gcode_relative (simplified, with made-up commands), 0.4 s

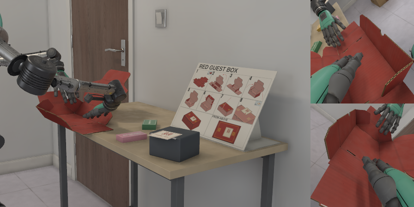R 484 -237 749, 1 16 -99, 10 98 16, 29, tips 55 104 74, 27 143 97, 4 153 102, -18 145 97, -40 123 85. L 471 115 816, 0 10 -100, 0 100 10, 30, tips 56 -104 74, 27 -144 97, 4 -153 102, -17 -142 101, -39 -122 85. Base. Camera -250 -1623 1146, 58 80 -18, 81 -59 1

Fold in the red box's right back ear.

T1 G91 G1 X34.5 Y-59.7 Z-9.8 A-0.1 B0.0 C-8.3 S29.2
T2 G91 G1 X-0.4 Y-28.7 Z-36.9 A0.8 B-0.1 C0.0 S29.2
